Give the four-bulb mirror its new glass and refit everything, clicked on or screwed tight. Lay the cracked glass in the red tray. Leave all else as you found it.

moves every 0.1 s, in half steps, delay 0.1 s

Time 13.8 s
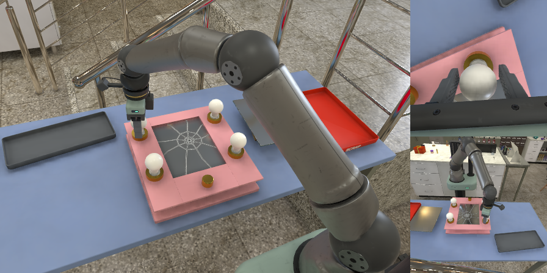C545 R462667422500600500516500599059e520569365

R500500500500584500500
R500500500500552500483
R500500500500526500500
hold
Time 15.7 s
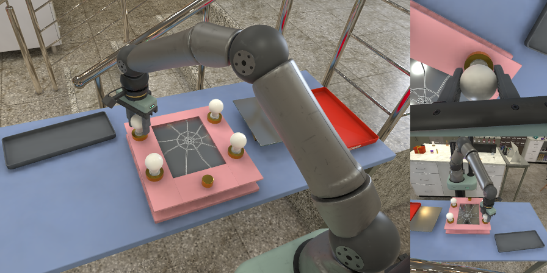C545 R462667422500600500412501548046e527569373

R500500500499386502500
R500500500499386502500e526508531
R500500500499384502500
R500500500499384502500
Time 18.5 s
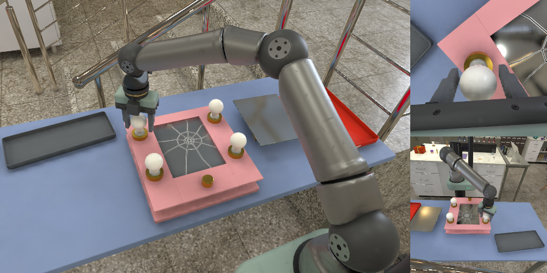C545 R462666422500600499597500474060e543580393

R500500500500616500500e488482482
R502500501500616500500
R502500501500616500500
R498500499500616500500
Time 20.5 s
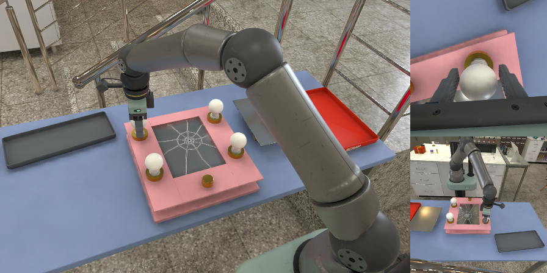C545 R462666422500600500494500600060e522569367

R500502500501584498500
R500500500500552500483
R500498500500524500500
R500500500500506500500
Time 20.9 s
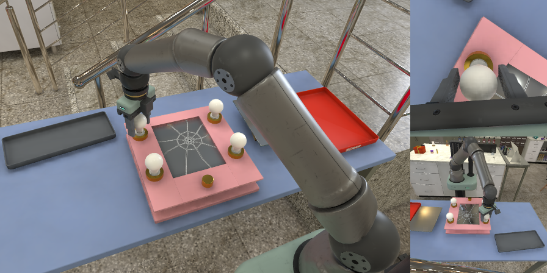C545 R462667422500600500557500582046e518569362

hold
R500500500500500500496
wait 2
R500498500500454500500
R500498500500408500500
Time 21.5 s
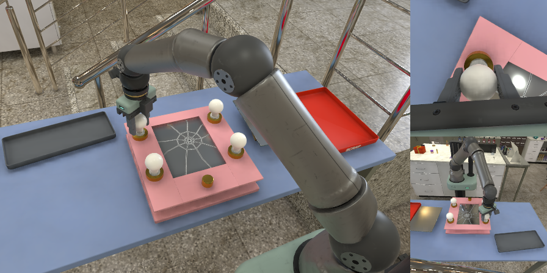C545 R462667422500600500554500584045e519569363

R500498500500394500500
R500498500500394500500
R500498500500392500500
R500498500499392502500
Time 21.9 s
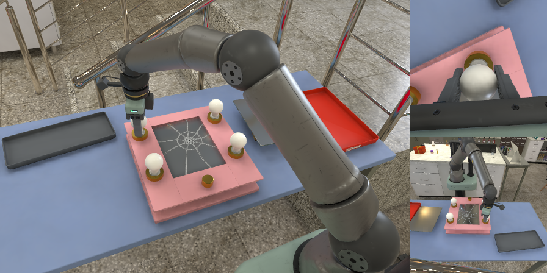C545 R462667422500600500477500597045e523569368

R500496500499392502500
R500496500500392500500
R500496500500392500500
R500496500500392500500
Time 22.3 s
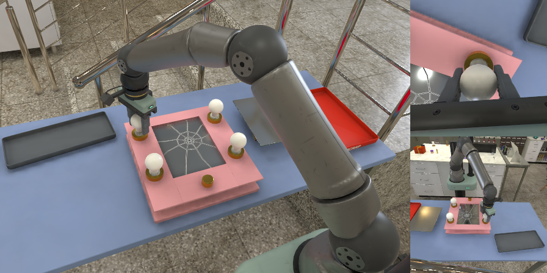C545 R462666422500600500413500549045e527569372

R500496500500394500500
R500496500500394500500
R500496500500392500500
R500494500500392500500e525508528
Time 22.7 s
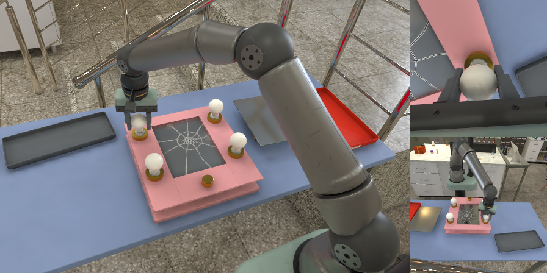C545 R462666422500600500402500481045e530570376

R500494500500392500500
R500494500500392500500
R500494500500392500500
R500494500500392500500
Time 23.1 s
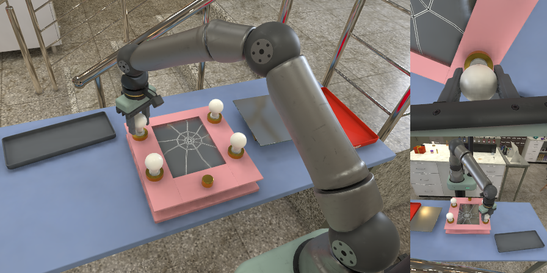C545 R462666422500600500456500410045e535572383

R500494500500392500500
R500494500498394499500
R500492500500394500500
R500492500500400500500
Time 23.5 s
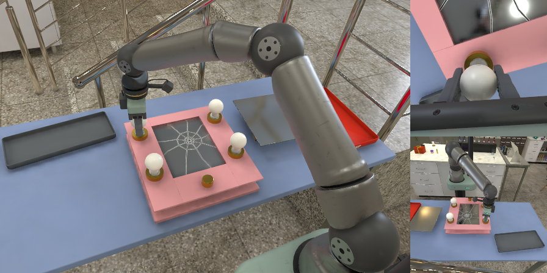C545 R462666422500600500536500407045e539575387

R500492500500436500500
hold
hold
hold
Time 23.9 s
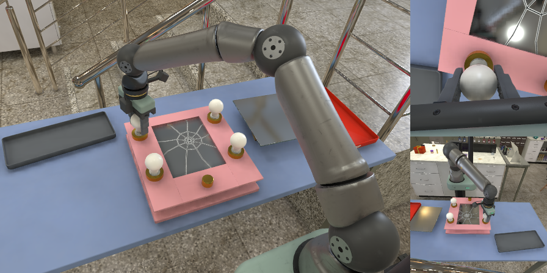C545 R462666422500600500568500427045e540576389

R500492500500460500500
R500492500498420499500e516514518
R502492501498406499500e518518523
R502492501500404500500e516516520
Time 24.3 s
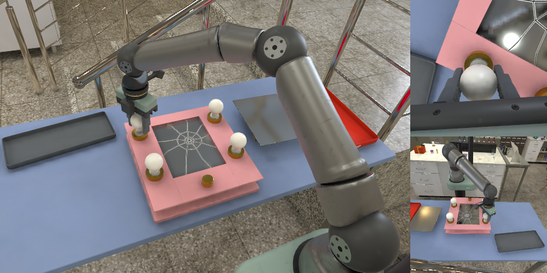C545 R462666422500600500591500458045e543578392

R500492500500404500500e514518517
R500492500498404499500
R500492500500402500500
R500492500500410500500
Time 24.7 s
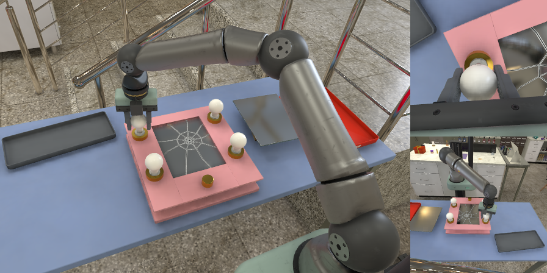C545 R462666422500600500596500530045e545583396

R500492500500444500500
hold
hold
hold
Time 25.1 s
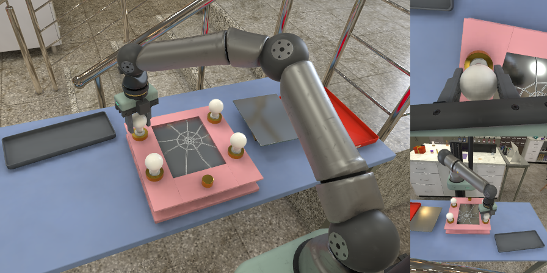C545 R462666422500600500580500560045e546584397

R500492500500500500514
hold
hold
hold
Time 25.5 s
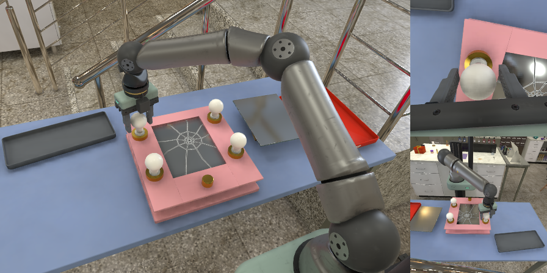C545 R462665422500600500580500560059e546584396

R501502498500528500500
R500502500500574500500
R500502500500604500500
R500502500500614500500e487482484
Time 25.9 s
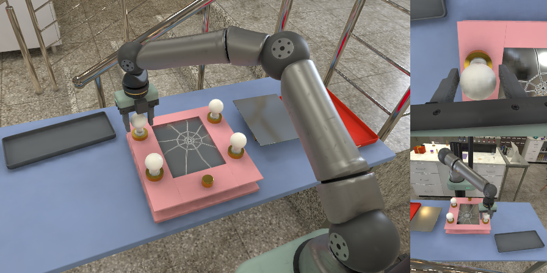C545 R462665422500600500593500538059e545582395

R500500500500616500500
R500500500498616499500
R500500500500616500500
R500502500501616498500
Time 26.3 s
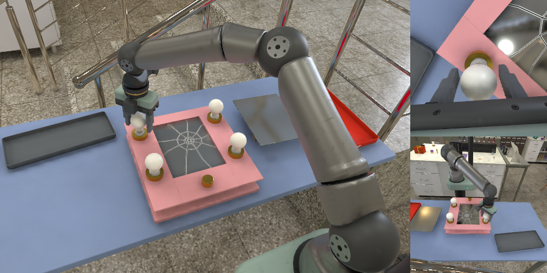C545 R462665422500600499588500453059e542578391

R501500498500614500500
R500500500500614500500e486486481
R502500501500616500500
R500502500498616499500
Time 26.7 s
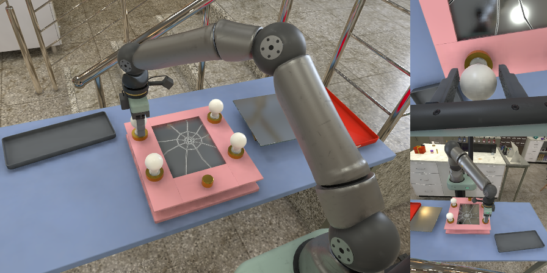C545 R462665422500600500521500402059e538574386

R500500500498616499500
R500500500500616500500
R500500500501614498500
R500500500501616498500
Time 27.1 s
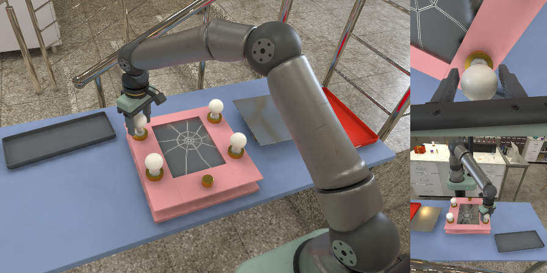C545 R462666422500600500438499422059e534571380

R500500500500616500500
R500500500500614500500e484494480
R500500500500614500500
R500502500500616500500
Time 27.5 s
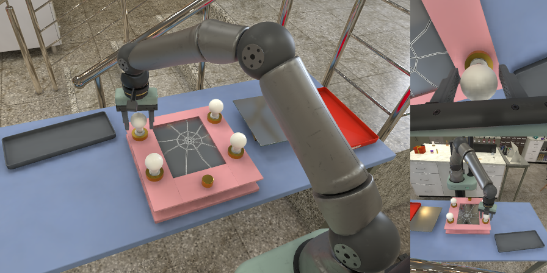C545 R462666422500600500400500509059e528569374

R500500500500616500500
R500500500500616500500
R500500500500614500500
R501500498501614498500
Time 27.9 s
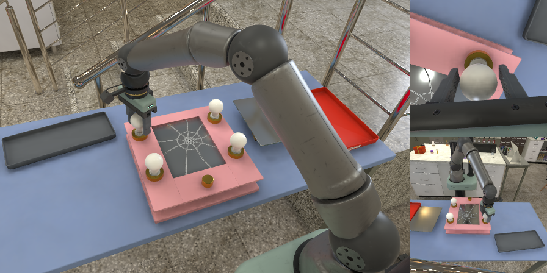C545 R462666422500600500435500576059e525568370

R500502500501616498500
R500502500500616500500e482502481
R500500500500598500500
R502500501500568500500
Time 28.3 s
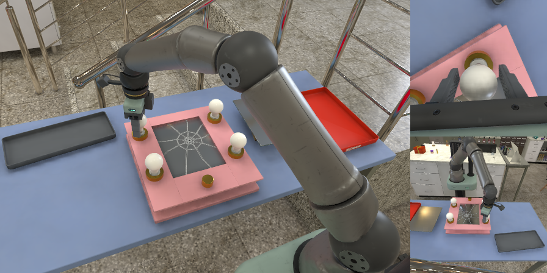C545 R462666422500600500517500599059e520569364

R498502499500538500483
hold
R500500500500502500500
hold
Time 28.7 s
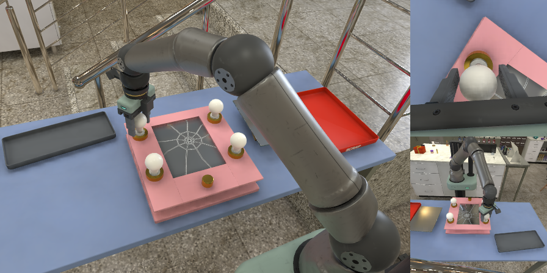C545 R462666422500600500549500587059e518569363

hold
hold
R500498500500478500500
R500498500500440500496
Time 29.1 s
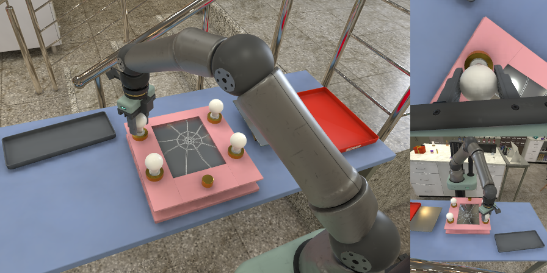C545 R462666422500600500547500588046e519569363

R500496500500412500500
R500496500500404500500
R500496500500404500500
R500494500500404500500
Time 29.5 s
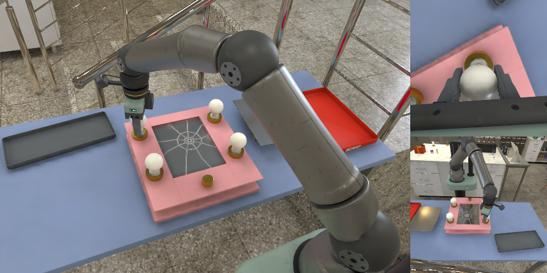C545 R462666422500600500484500599046e522568367

R500494500500404500500
R500492500499404502500
R500492500499426502500
R500492500500464500500
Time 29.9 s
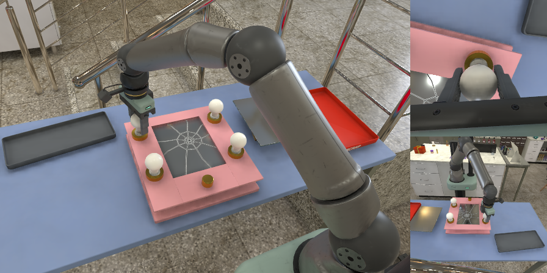C545 R462666422500600500428500570046e525568370

hold
hold
R500492500500460500500e514500513
R500492500500420500500
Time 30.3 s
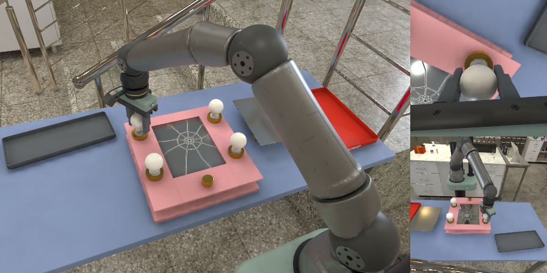C545 R462666422500600500418500557046e526568371

R500492500500406500500
R500492500499404502500
R500492500499404502500
R500492500500404500500
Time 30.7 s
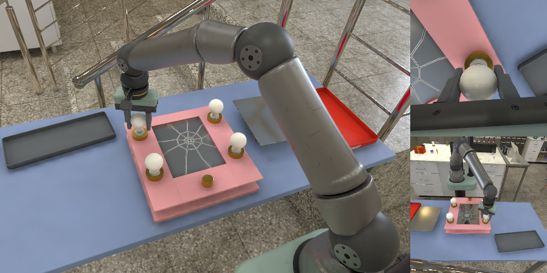C545 R462666422500600500400500495046e530569375

R500492500500404500500
R500492500499410502500
R500492500499444502500
hold
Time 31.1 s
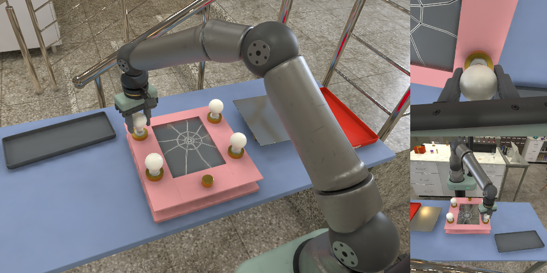C545 R462666422500600500428500431046e533571379

R500492500500498500500
hold
R500492500499494502500
R500492500499460502500
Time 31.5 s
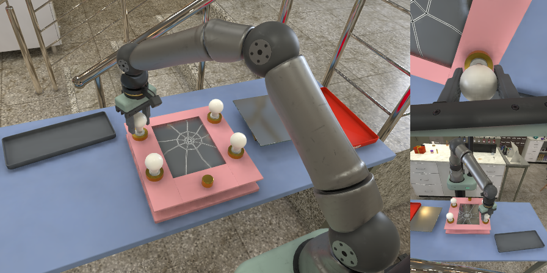C545 R462666422500600500435500424046e533571380

R500492500499422502500
R500492500499406502500e522510525
R500492500499404502500e521512526
R500492500500404500500e519510521
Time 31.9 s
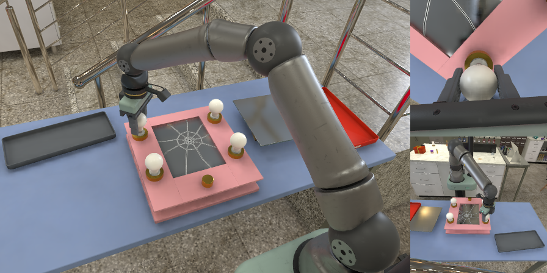C545 R462666422500600500477500403046e536572383

R500492500500404500500
R500492500497404501500
R500492500498412499500
R500492500500444500500
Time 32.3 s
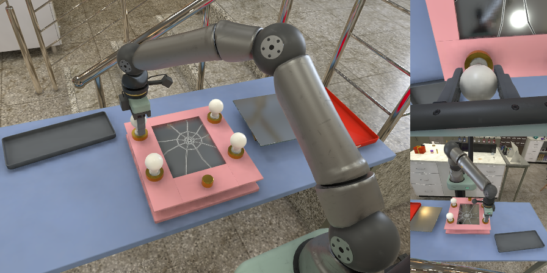C545 R462666422500600500548500412046e540575388

hold
hold
hold
R500492500500460500500
